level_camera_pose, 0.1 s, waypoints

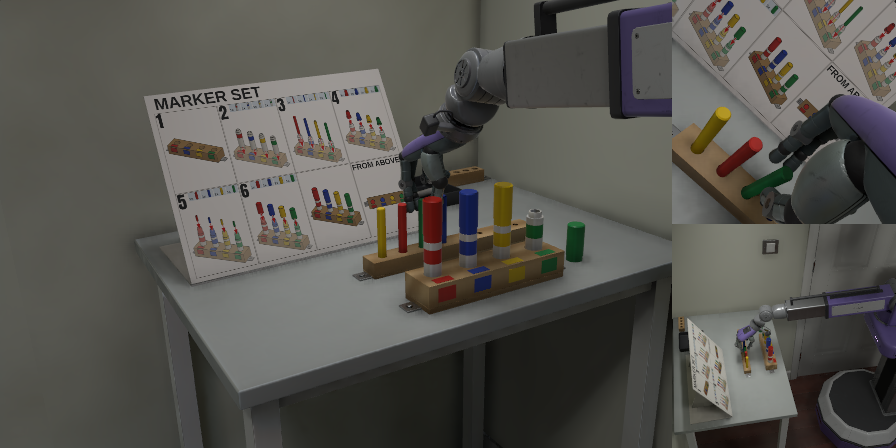R 114 333 1012, 0 100 0, -57 0 82, 22, tips 15 29 122, 24 66 123, 7 67 123, -8 31 78, -18 32 70. Base. Camera 425, -2 33 94, 100 5 0
R529583503500600500443500582022t500500500i500500500m500500500r500500500l500500500 B500500500

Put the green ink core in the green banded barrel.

R529583503500600500443500582013t500504500i500494499m500496500r500500498l500501499
